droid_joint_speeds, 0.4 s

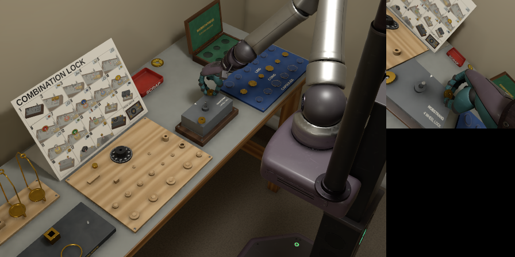R joints 62 57 42 112 42 -10 -94, 512 -143 87, 0 0 -100, 99 13 0, 17, tips 15 31 124, 24 63 126, 6 63 125, -10 40 62, -21 39 57. Torso joints 792. Base. Camera -231 985 1272, 41 -57 -71, -81 -59 0

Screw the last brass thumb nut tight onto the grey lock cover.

[-0.23, 0.24, 0.36, 0.10, 0.51, -1.62, 1.14, 0.98, 0.002, 0.003, -0.001, 0.000, 0.000, 0.000, 0.000, 0.000, 0.000, 0.000, 0.000, -0.010, 0.001, 0.000, -0.002, -0.003, 0.000, 0.000, 0.000]
